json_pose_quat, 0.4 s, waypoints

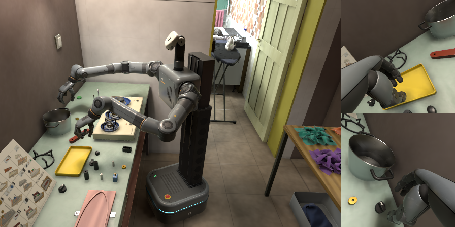R 701 -390 937, 3 1 -100, 96 27 3, 47, tips 17 15 124, 26 78 125, 6 78 125, -13 40 66. L 662 127 969, -1 0 -100, -97 25 1, 22, tips 16 -28 123, 25 -66 125, 6 -66 124, -13 -40 66. Base. Camera 770 1312 1762, -40 -77 -50, -90 44 4
{"right": {"position": [0.701, -0.390, 0.937], "rotation": [0.007, 0.606, 0.795, 0.014], "gripper": 0.047, "thumb": [0.017, 0.015, 0.124], "index": [0.026, 0.078, 0.125], "middle": [0.006, 0.078, 0.125], "ring": [-0.013, 0.040, 0.066]}, "left": {"position": [0.662, 0.127, 0.969], "rotation": [0.003, 0.610, -0.792, -0.002], "gripper": 0.022, "thumb": [0.016, -0.028, 0.123], "index": [0.025, -0.066, 0.125], "middle": [0.006, -0.066, 0.124], "ring": [-0.013, -0.040, 0.066]}, "base": [0.000, 0.000, 0.000]}

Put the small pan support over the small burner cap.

{"right": {"position": [0.709, -0.411, 0.887], "rotation": [0.010, 0.608, 0.794, 0.012], "thumb": [0.017, 0.016, 0.123], "middle": [0.006, 0.078, 0.124]}, "left": {"thumb": [0.017, -0.027, 0.124], "middle": [0.006, -0.066, 0.125]}}
